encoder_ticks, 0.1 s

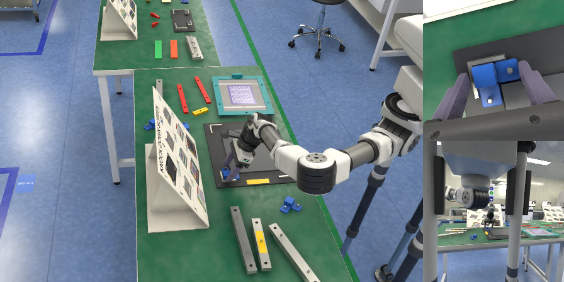R joints -33 97 106 122 118 74 -95, 697 -178 833, 41 0 -91, -1 -100 0, 64. Torso joints 630. Base. Camera 972 880 1905, -15 -74 -65, -99 15 5
1676,3152,3253,3431,3387,2885,966,64,630,0,0,2048

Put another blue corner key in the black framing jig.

1675,3156,3247,3433,3380,2887,967,64,630,0,0,2048
